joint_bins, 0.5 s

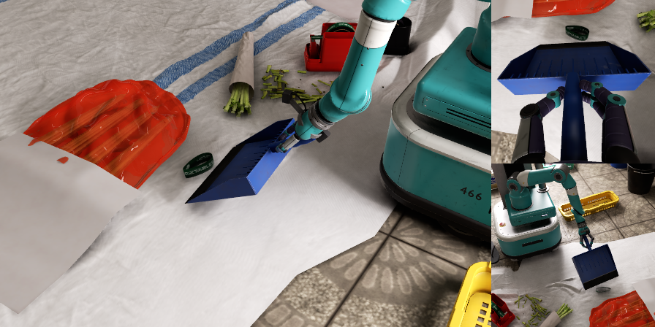R joints -57 66 102 -124 35 -116, 396 328 185, 61 8 -79, 10 -99 -2, 16, tips 0 -15 121, 10 15 122, -10 15 122. Torso joints 5. Camera -183 1380 1151, 41 -64 -65, -84 -55 1

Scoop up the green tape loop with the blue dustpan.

113 183 99 98 163 158 2 128 128 128 128 128 128 128 128 128 128
